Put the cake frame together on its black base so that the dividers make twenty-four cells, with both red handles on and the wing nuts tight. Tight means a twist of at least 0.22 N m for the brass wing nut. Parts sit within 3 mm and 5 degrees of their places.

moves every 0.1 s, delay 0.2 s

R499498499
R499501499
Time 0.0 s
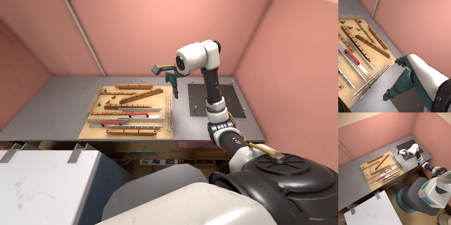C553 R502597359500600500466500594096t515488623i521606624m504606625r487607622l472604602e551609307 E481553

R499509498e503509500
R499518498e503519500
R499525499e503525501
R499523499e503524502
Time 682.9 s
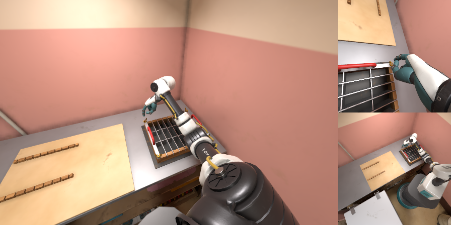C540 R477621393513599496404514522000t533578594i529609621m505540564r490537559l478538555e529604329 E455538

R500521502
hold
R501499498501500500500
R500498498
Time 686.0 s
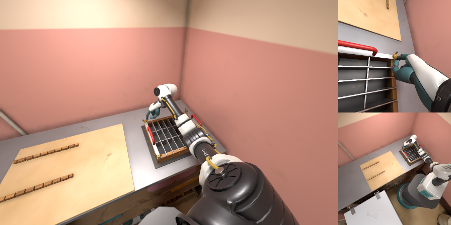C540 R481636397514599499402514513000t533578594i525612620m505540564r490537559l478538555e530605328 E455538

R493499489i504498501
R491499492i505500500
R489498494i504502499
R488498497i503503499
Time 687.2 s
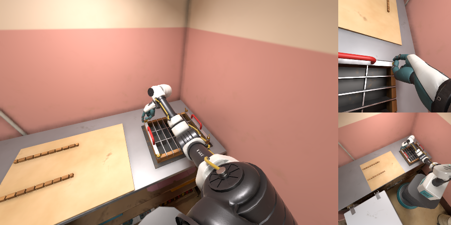C540 R473636396514599498402514511000t533578594i533608622m505540564r490537559l478538555e522606327 E455538

R508497507i497502499
R510497504i496501500
R510498501i496500500
R511498498i495499501
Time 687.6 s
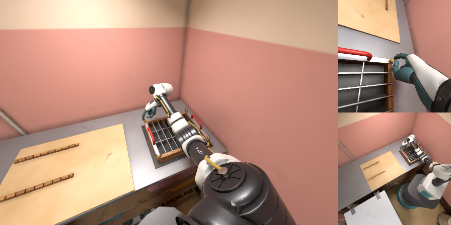C540 R476636400514599499402514511000t533578594i532615619m505540564r490537559l478538555e522603329 E455538

R511498496
R510498494i497495502
R508498491i498494503
R506498489i499493504
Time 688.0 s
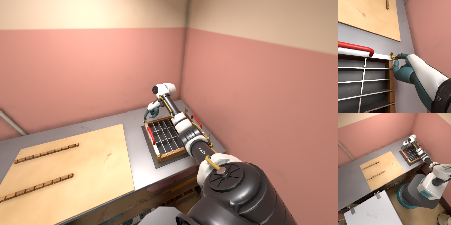C540 R479636400514599499402514511000t533578594i528619617m505540564r490537559l478538555e526603329 E455538

R503499487i500491504
R500499486i503489505
R498500486i506489505
R495500486i509488505
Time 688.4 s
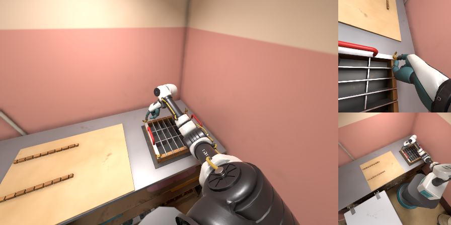C540 R481635396513599500402513513000t533578594i521617618m505540564r490537559l478538555e531605327 E455538

R492501486i511487505
R489501487498497499500i513490504
R488502489i515491503
R487503491i517492502
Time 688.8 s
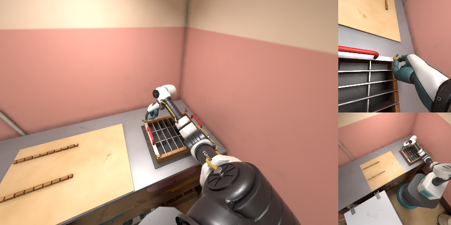C540 R479635394513599500402513515000t533578594i516609621m505540564r490537559l478538555e532607325 E455538

R487504493i518492502
R488505495i519499500
R490505497i518498500
R493505499i519506497
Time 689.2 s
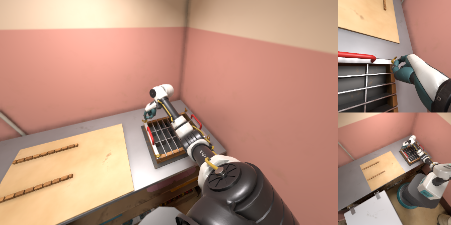C540 R475634395513599500402512516000t533578594i519597625m505540564r490537559l478538555e527607326 E455538

R495506499i518511496
R496505496i517514496
R496505493i515517495
Ri514517495
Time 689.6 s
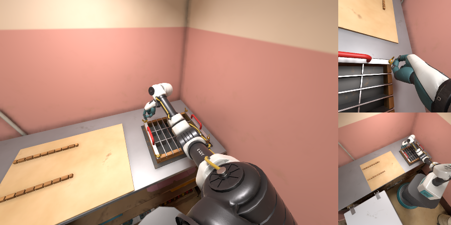C540 R474634399513599500402513515000t533578594i528592625m505540564r490537559l478538555e523605327 E455538

Ri513515494
Ri507506497
Ri502502499
Ri494500501
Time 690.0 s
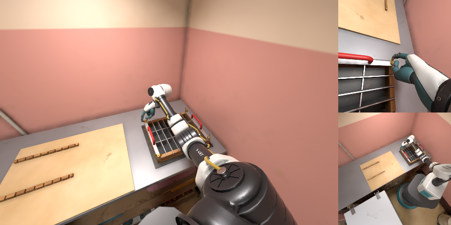C540 R473636397514599499402514513000t533578594i541611619m505540564r490537559l478538555e522605328 E455538

R502499500i492498502
R502498500i492498502
Ri492497502
hold
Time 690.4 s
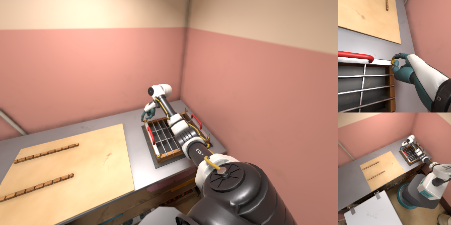C540 R474636398514599498402514512000t533578594i536612620m505540564r490537559l478538555e522605328 E455538

R500498498
hold
R501499500
R503499503
R505498505
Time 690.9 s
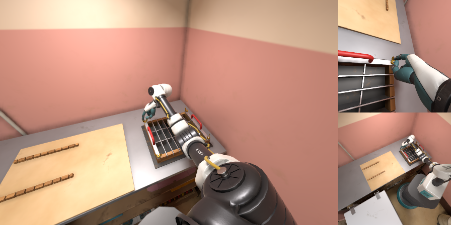C540 R474636398514599498402514512000t533578594i529610621m505540564r490537559l478538555e522604328 E455538

R507497506
R509498504
R510498501
R510499497
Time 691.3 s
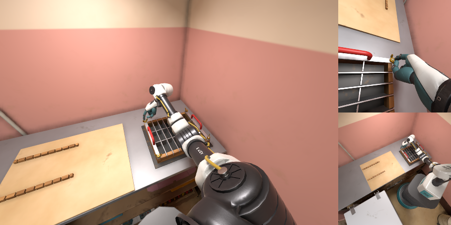C540 R476636400514599498402514512000t533578594i529610621m505540564r490537559l478538555e522603329 E455538

R510498495
R508498492
R507498490
R505498488
